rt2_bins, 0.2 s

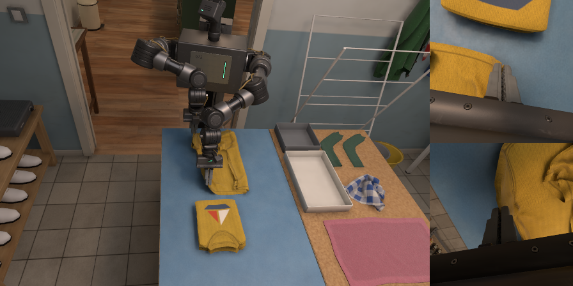R 453 -37 931, -1 0 -100, -18 98 0, 3. L 717 61 877, 46 8 -88, 18 -98 1, 3. Base. Camera 1542 33 1889, -73 3 -68, -7 99 11

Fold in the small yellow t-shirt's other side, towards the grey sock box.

0 125 142 134 128 128 128 254 127 133 130 125 129 126 255 128 128 128
